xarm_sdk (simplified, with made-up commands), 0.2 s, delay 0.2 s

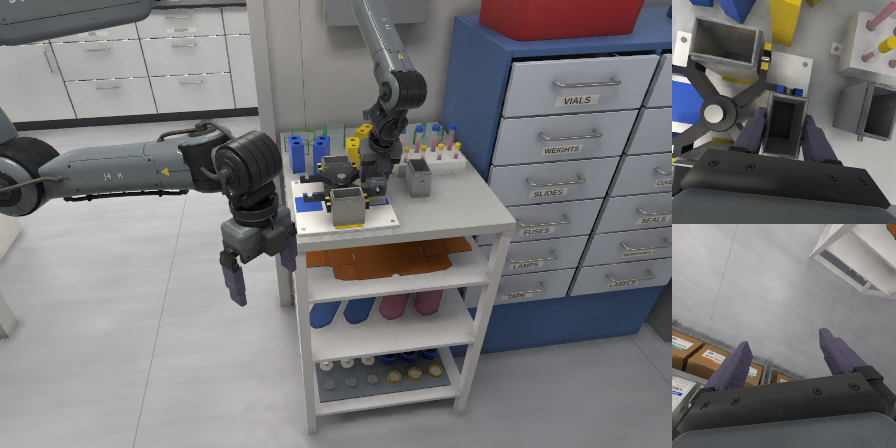R 463 14 176, 0 0 -100, 0 100 0, 94. L 294 515 83, -34 26 -91, 63 78 -2, 50. Base. Camera 915 -310 679, -54 60 -59, 74 67 -1
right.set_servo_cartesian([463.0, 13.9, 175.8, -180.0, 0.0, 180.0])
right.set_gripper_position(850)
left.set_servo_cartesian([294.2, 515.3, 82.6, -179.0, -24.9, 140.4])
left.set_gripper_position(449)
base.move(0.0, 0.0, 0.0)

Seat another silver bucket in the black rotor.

right.set_servo_cartesian([463.1, 14.2, 175.9, -180.0, 0.0, 180.0])
left.set_servo_cartesian([294.6, 515.7, 76.9, -179.1, -24.9, 140.4])
left.set_gripper_position(557)
base.move(0.0, -0.3, 0.0)
